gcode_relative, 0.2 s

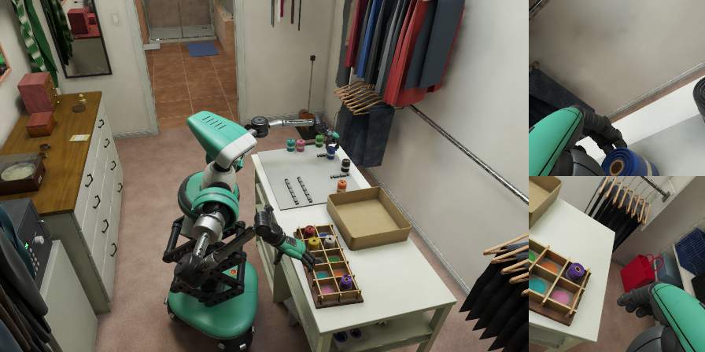R 378 -491 284, 0 0 -100, 100 0 0, 96, tips 15 -12 123, 21 106 124, 4 106 125, -13 107 122, -28 104 102. L 664 548 81, 0 0 -100, -91 -43 0, 35, tips 15 -20 124, 24 -70 126, 6 -70 125, -10 -41 63, -21 -39 57. Base. Camera 292 -1344 1293, -1 80 -60, 100 2 0

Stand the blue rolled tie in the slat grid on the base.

T2 G91 G1 X-0.3 Y-0.2 Z4.2 A0.0 B0.0 C0.0 S32.3
T2 M100 (ring) -0.1 0.1 0.9
